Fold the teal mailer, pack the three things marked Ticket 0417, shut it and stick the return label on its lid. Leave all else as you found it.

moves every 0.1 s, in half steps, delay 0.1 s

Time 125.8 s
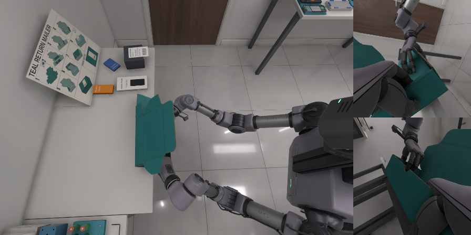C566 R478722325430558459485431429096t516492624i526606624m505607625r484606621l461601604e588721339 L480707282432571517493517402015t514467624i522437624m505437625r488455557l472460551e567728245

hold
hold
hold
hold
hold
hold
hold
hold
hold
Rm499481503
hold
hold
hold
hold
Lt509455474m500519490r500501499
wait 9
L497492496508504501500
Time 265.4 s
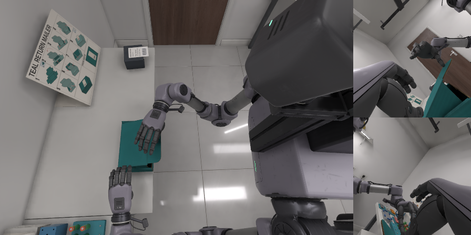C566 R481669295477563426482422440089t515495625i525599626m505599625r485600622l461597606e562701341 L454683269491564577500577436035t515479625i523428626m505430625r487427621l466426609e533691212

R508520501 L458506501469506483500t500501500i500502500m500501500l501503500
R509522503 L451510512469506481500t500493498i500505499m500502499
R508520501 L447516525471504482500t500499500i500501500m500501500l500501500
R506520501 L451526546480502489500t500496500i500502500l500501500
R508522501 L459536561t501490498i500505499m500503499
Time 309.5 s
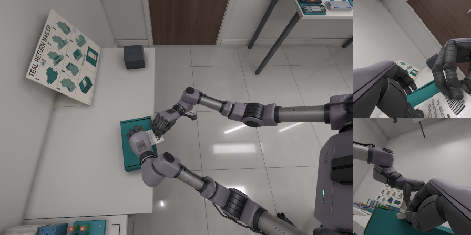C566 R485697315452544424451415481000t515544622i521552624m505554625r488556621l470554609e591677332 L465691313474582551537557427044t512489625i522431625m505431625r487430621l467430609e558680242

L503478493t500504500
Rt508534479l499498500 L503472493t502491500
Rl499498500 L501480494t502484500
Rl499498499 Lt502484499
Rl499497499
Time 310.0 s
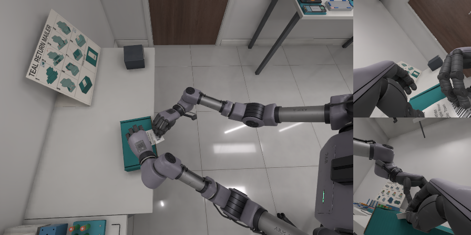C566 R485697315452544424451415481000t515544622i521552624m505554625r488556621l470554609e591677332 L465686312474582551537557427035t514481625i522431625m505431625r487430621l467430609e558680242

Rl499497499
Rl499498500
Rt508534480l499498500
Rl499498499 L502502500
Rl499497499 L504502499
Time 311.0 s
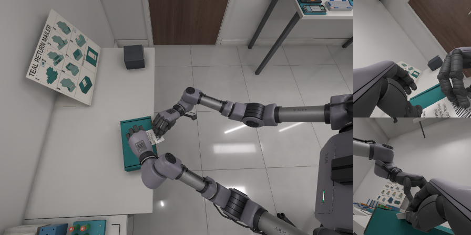C566 R485697315452544424452415481000t515543622i521552624m505554625r489555620l471554609e591677332 L465686312474582551537557427031t515476624i522431625m505431625r487430621l467430609e558680242

Rl499497499 L467504495
Rt507534480l499498500 L450502490
Rl499498499 L448502490
Rt507533480l499498499 L454512491
Rl499498499 L465524496
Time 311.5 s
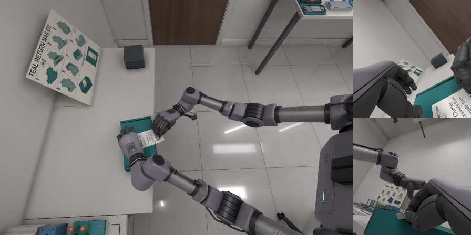C566 R485697315452544424452415481000t515543622i521552624m505554625r489555620l471554608e591677332 L454688310474582551537557427031t515476624i522431625m505431625r487430621l467430609e548673239

Rl498499500 L480530499
Rl498499500 L492528501
Rl498499500 L498524500
Rl499498500 L500522500
R502504500l499498499 L502516500
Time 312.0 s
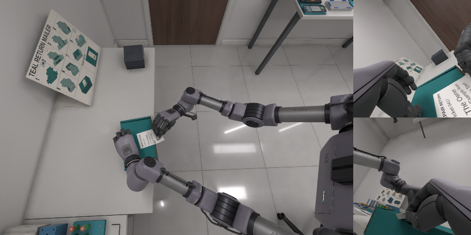C566 R485697315452544424452415481000t515543622i521552624m505554625r489555620l470554608e591677332 L450694310474582551537558427028t515474624i522431625m505431625r487430621l467430609e546671239

R500496500l499498499 L504514499t500502501
R500486498l499498499 Lt500504501
R500480498i498477487l498500500 Lt499506502
R500478500l499502501 Lt499507502
R498478500 Lt499508502
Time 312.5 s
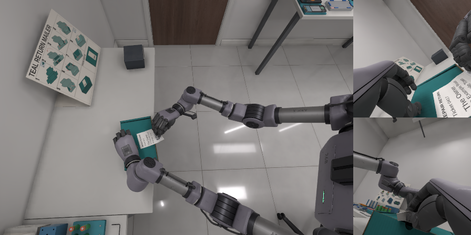C566 R485693315452545424451415481000t515544622i521552624m505553624r489553620l470554608e592678331 L450694310474582551537557427025t516471624i522431625m505431625r487430621l467430609e546671238

R498478500 Lt498509502
R498478500 Lt498510502
R496478499 Lt497510501
R494476499 Lt497511501
R494474499 Lt497512501
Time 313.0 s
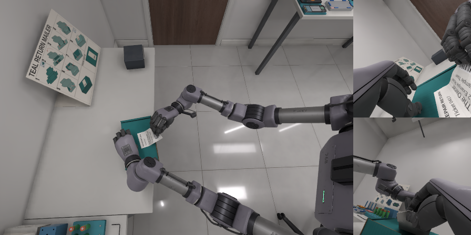C566 R483688314452545424450415481000t515544622i521552624m505552624r489552619l470555609e591677330 L450694310474582551537558427026t516471624i522431625m505431625r487430621l467430609e546671239

R494474499 Lt496513501
R496480501 Lt496514502
R500488502 Lt496515502
Lt496516502
Lt497515501
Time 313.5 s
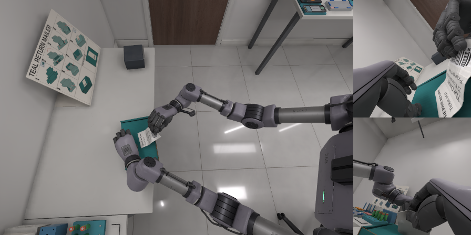C566 R482684314452545424450415481000t516544622i521553624m505552624r489551619l470555609e590676330 L450694310474582551537558427028t515474624i522431625m505431625r487430621l467430609e546671239

Rt507532481i498475486r500500501
Lt497515501
hold
R500500498m500487492r500498499
Lt498515502
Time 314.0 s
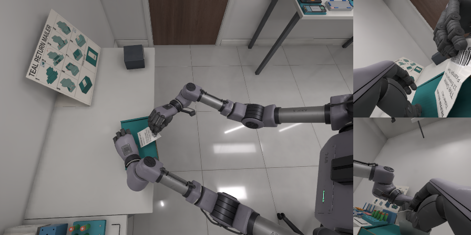C566 R482685314452544424451415481000t516544622i521553625m505552624r489551620l470555609e590676330 L450694310474582552537558427029t515474624i522431625m505431625r487430621l467430609e546671239

hold
Lt498516502
hold
R502498500
R500488500
R498476498 Lt497516501
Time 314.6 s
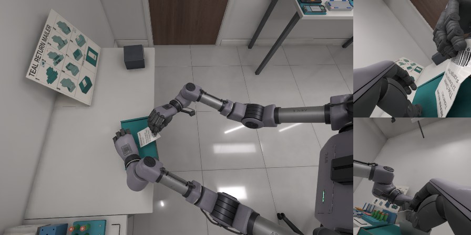C566 R481684314452544424451415481000t516544622i521553625m505552624r489550619l470555609e590676330 L450693310474582552537558427029t515475625i522431625m505431625r487430621l467430609e546671239

R498470498
R498470498 L504518497
R498472498 L500518498t497517501
R497470496t506531482i498474485 L493518497
R498482498 L489518498
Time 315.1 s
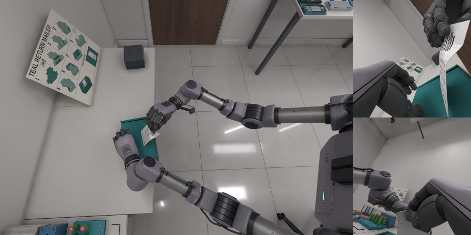C566 R480676314452545424450415481000t516544622i521553625m505552624r489550619l470555609e589675329 L450693310474582552537558427029t516475625i522431625m505431625r487430621l467430609e545670239

L488518498t495516500
Rt506528485i498476486m500488493 L486518498
Rt505521490i498480489m500491494r500501501 L486520498t494515500
Rt504519492i498481490m500491495 L488518498t494514501
L489516498
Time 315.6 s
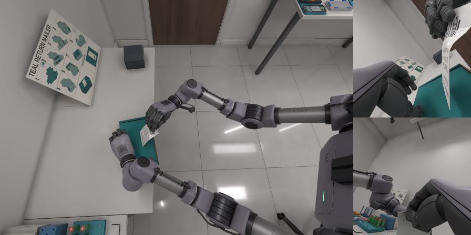C566 R480674314452544424451415481000t516544622i521553624m505551624r489550620l470555609e589675329 L446693310474582551537558427031t516477624i522431625m505431625r487430621l467430609e540665239

Rt504520491r500499500 L495510497t494513501
L502500498
L506490497t494512501
R497500496 L505482495t496509500
R483500493500504500500 L508474485t498504500
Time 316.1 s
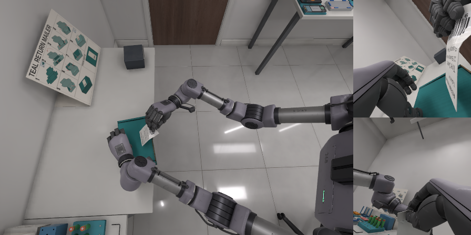C566 R480674314452544424451415481000t516543623i521552624m505551624r489550620l470555609e588675329 L445691310474582551537557427039t511485625i522431625m505431625r487430621l467430609e540665239

R464500490500508500500 L508464472t501497500
R455500485500510500500 L510466460t504490500
R453500485500510500500 L510466452t504489500
R455500485500512500500t504522490i498479489r500499500 L513474445t503492499
R455500485500512500500t505526486i498477487m500490494 L513478445
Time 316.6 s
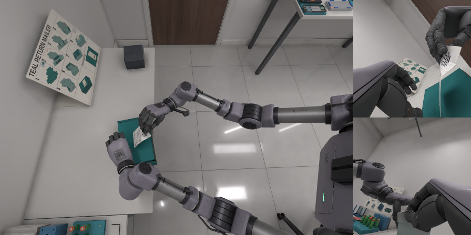C566 R470674311447544428449415485000t516543623i521552624m505551624r489550620l470555609e582668327 L448683301474582551537557427032t514478625i522431625m505431625r487430621l467430609e543672232

R455502485500512500500t505530483i498475485m500489493r500498499 L511488466
R457500487500510500500t506532482i498474485m500488493r500498499 L504494487
R473500494502506500500t505527486i498476487m500489494
Rt506530483i498474485m500488493 L498500502
Rt505524488i498477487m500490494
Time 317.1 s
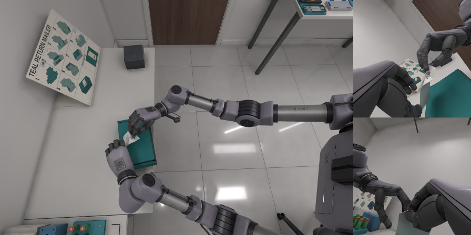C566 R460674308441544432448415489000t515544622i521552624m505551624r489548619l470555609e576660326 L449680294474582551537557427030t515476624i522431625m505431625r487430621l467430609e544674229

Rt505518492i498480489m500492495r500501501
R500502500500502500500
R503514495500510500500
R511528490500516500500
R515536490500516500500t505521490i498479489m500491495r500498499
